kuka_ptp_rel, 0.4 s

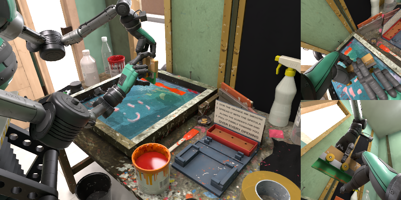R joints 43 -16 -96 46 -85 -76 129, 492 236 241, 94 30 -13, 13 4 99, 96, tips 15 -12 123, 23 106 124, 6 106 125, -10 40 66, -22 39 60. L joints 31 40 -18 105 37 -99 41, 491 277 255, -25 -13 -96, -92 -28 28, 12, tips 15 -33 123, 25 -60 125, 6 -60 125, -10 -44 56, -22 -42 51. Torso joints 326. Base. Camera 277 -567 597, 22 83 -51, 95 -30 -7

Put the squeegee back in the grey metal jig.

R: PTP_REL {A1 4.39, A2 -0.77, A3 -8.16, A4 0.08, A5 9.45, A6 -3.70, A7 0.69}
R: GRIP(85.6)
R: SET_thumb({thumb_x 0.1, thumb_y 10.4, thumb_z 1.6})
R: SET_index({index_x 0.1, index_y -8.1, index_z 0.7})
R: SET_middle({middle_x 0.5, middle_y -9.4, middle_z 0.0})
L: PTP_REL {A1 0.00, A2 0.03, A3 0.04, A4 0.13, A5 0.02, A6 -0.08, A7 0.05}
L: GRIP(0.0)
